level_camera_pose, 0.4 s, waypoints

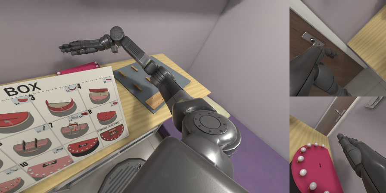R -276 330 477, -45 88 -12, -85 -47 -24, 29, tips 56 104 75, 26 142 99, 4 154 102, -18 144 98, -40 123 85. L -672 174 31, 1 100 -1, 34 -1 -94, 96, tips 15 13 123, 23 -104 125, 6 -106 126, -10 -40 66, -21 -39 59. Base. Head -47 43. Camera 455, 11 77 63, 99 -14 0
R431582369455588488415453476029t500500500i500500500m500500500r500500500l500500500 L332543258501600499534499406096t500500500i500500500m500500500r500500500l500500500 B500500500 E500500

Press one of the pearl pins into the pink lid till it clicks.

R426592377455589489414454477029i500502498r500501498 L332544258500600498533498406096i500499500 B500500499
